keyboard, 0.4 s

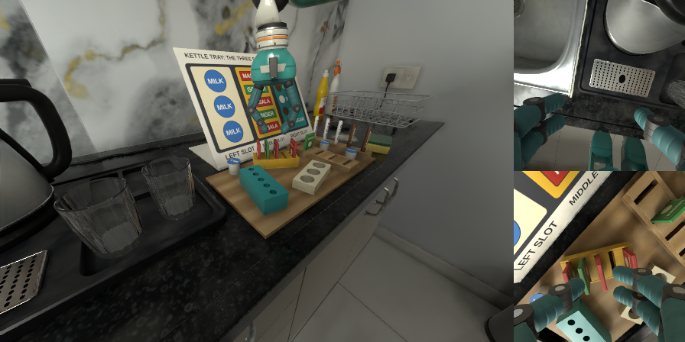R 41 109 398, 8 100 -1, 99 -8 -7, 28, tips 0 -23 145, 12 21 147, -12 22 147. L -349 -5 20, 0 100 1, 66 -1 75, 70, tips 0 44 146, 12 -42 147, -12 -42 147. Base. Head -38 30. Camera 214, 0 50 87, 100 0 0

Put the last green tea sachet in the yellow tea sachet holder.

R> d77 r3 w46 e33 z2
